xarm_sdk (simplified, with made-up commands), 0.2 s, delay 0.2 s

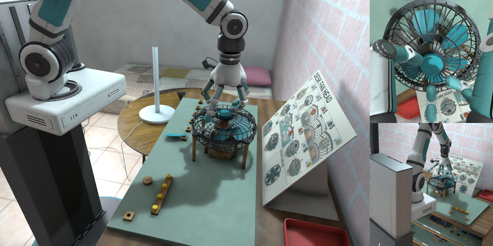R 550 203 186, 0 0 -100, 99 16 0, 49, tips 0 -34 136, 113 -37 129, 19 26 133, -19 25 132, -112 -36 129. Base. Camera 731 -505 567, -35 78 -52, 91 41 0
arm.set_servo_cartesian([549.5, 203.3, 186.4, 179.9, 0.2, 99.4])
arm.set_gripper_position(262)
arm.move_thumb(0.0, -34.1, 136.1)
arm.move_index(112.6, -36.7, 129.4)
arm.move_middle(18.5, 25.5, 132.7)
arm.move_ring(-18.6, 25.4, 132.1)
arm.move_little(-112.4, -36.3, 128.9)
base.move(0.0, 0.0, 0.0)

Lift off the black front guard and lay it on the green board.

arm.set_servo_cartesian([549.3, 203.4, 183.4, 180.0, 0.3, 99.4])
arm.set_gripper_position(253)
arm.move_thumb(0.0, -32.0, 132.8)
arm.move_index(112.9, -36.6, 128.6)
arm.move_middle(18.4, 26.0, 132.6)
arm.move_ring(-18.5, 25.3, 133.1)
arm.move_little(-113.4, -36.3, 128.9)
base.move(0.0, 0.2, 0.0)
